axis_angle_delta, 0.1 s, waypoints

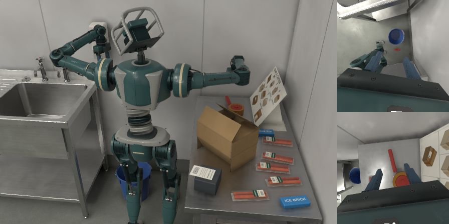R 559 -468 210, 42 10 -90, 22 -97 0, 60. L 340 350 382, -1 -1 -100, 93 -37 0, 60. Base. Camera -1473 -481 1174, 84 19 -52, 21 -98 -2

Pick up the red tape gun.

right position: -0.7 -1.1 -8.4; rotation: -0.04 -0.06 1.00 2.6
left position: 0.0 0.0 0.0; rotation: -0.34 0.90 -0.27 0.5
base: 0.0 0.0 0.0
